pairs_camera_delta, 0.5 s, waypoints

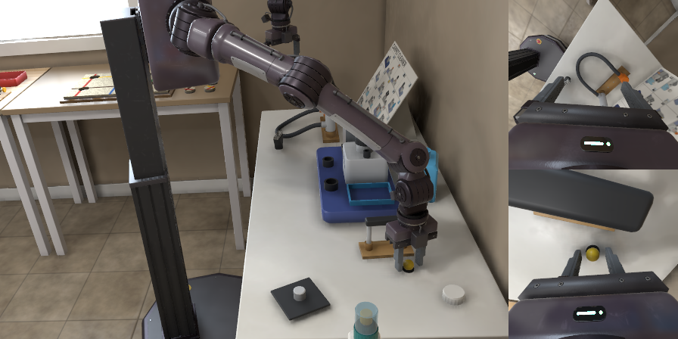R 376 227 1283, 8 87 49, 95 -21 21, 45. L 106 -398 1935, 9 87 49, 85 -32 42, 110. Base. Camera 872, -8 -87 -49

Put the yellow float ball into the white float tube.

R: position x=-1 y=+0 z=+0 grip=-19 | L: position x=+0 y=+0 z=+0 rotation rx=-0.1 ry=+0.0 rz=+0.0 | base forward=+0 left=+0 turn_left=+0.0
